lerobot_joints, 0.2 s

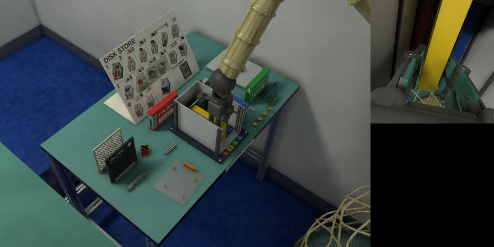R joints 132 18 7 113 -46 -26 68, 668 -278 95, 0 -1 -100, -55 -83 1, 32. Torso joints 695. Base. Camera 699 627 1187, 6 -63 -77, -99 -10 0
{"j1.pos": 132.2, "j2.pos": 18.3, "j3.pos": 7.4, "j4.pos": 113.4, "j5.pos": -46.3, "j6.pos": -25.7, "j7.pos": 68.2, "grip.pos": 29, "t1.pos": 695.4, "forward.pos": 0.0, "left.pos": 0.0, "turn_left.pos": 0.0}

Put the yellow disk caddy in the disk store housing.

{"j1.pos": 132.2, "j2.pos": 18.2, "j3.pos": 7.4, "j4.pos": 113.5, "j5.pos": -46.3, "j6.pos": -25.6, "j7.pos": 68.3, "grip.pos": 33, "t1.pos": 695.3, "forward.pos": 0.0, "left.pos": 0.0, "turn_left.pos": 0.0}
